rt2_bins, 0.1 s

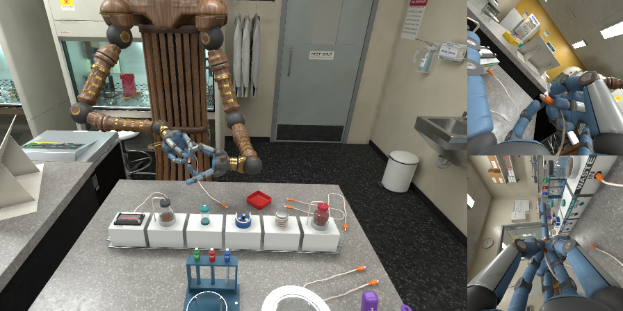R 595 176 235, 79 60 -14, -52 53 -67, 6, tips 0 -12 179, 12 1 179, 1 14 179, -13 1 180. L 623 181 231, 11 -99 11, 8 11 99, 36, tips 0 27 163, 144 0 159, 0 -28 163, -143 0 161. Base. Camera 1658 392 812, -88 -1 -47, -2 100 2

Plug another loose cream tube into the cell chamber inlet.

0 128 128 128 128 128 128 255 128 128 128 128 128 128 128 128 128 128 128 128 128 129 128 128 128 128 209 128 128 128 128 128 128 128 128 128 127 128 127 128 128 128
